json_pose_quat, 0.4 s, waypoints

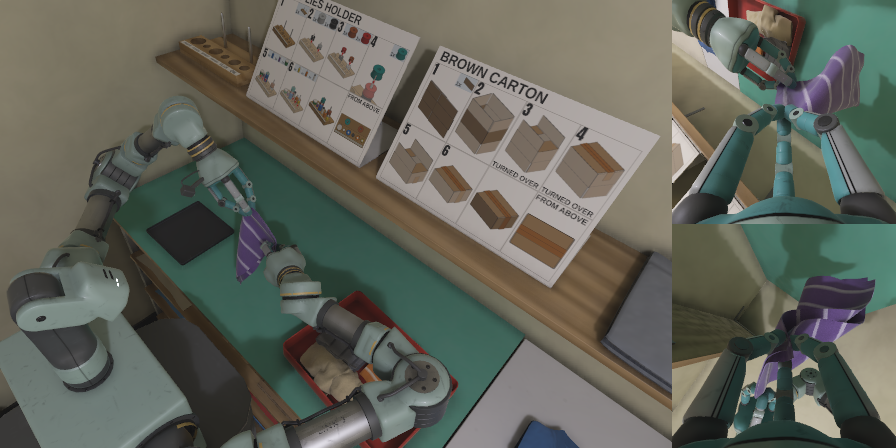R 469 118 241, 39 83 -40, -92 35 -17, 2, tips 0 -7 147, 0 9 146, -10 7 148. L 445 185 346, 19 -58 -79, -63 54 -55, 0, tips 0 7 148, 6 -2 148, -9 -5 149. Base. Camera 47 -437 1043, 53 46 -71, 70 -71 6
{"right": {"position": [0.469, 0.118, 0.241], "rotation": [0.486, -0.513, 0.663, 0.247], "gripper": 0.002, "thumb": [0.000, -0.007, 0.147], "index": [0.000, 0.009, 0.146], "middle": [-0.010, 0.007, 0.148]}, "left": {"position": [0.445, 0.185, 0.346], "rotation": [0.020, 0.353, -0.879, 0.321], "gripper": 0.000, "thumb": [0.000, 0.007, 0.148], "index": [0.006, -0.002, 0.148], "middle": [-0.009, -0.005, 0.149]}, "base": [0.000, 0.000, 0.000]}

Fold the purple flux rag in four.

{"right": {"position": [0.463, 0.079, 0.262], "rotation": [0.444, -0.545, 0.673, 0.227], "gripper": 0.037, "thumb": [0.000, 0.021, 0.127], "index": [-0.026, -0.015, 0.118], "middle": [0.025, -0.014, 0.117]}, "left": {"position": [0.442, 0.159, 0.356], "rotation": [0.030, 0.326, -0.878, 0.350], "gripper": 0.043, "thumb": [0.000, -0.022, 0.127], "index": [-0.030, 0.017, 0.115], "middle": [0.028, 0.016, 0.116]}}
